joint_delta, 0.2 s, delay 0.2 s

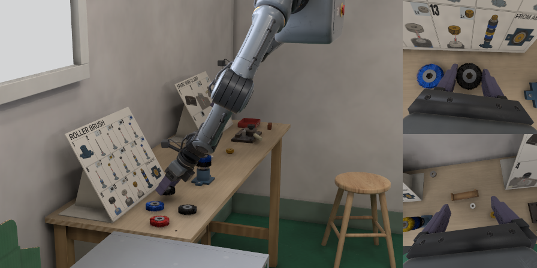R joints 22 73 -68 127 -12 -51 -91, 401 -279 236, 60 5 -80, 9 -100 0, 94. L joints 15 45 -74 91 11 -37 -117, 416 218 42, 60 -9 -80, -16 -99 0, 56. Torso joints 616. Base. Camera -328 1934 709, 33 -91 -25, -94 -34 0

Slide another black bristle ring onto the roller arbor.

R500500500500500499500499 L527564511658418442484490 B500500500
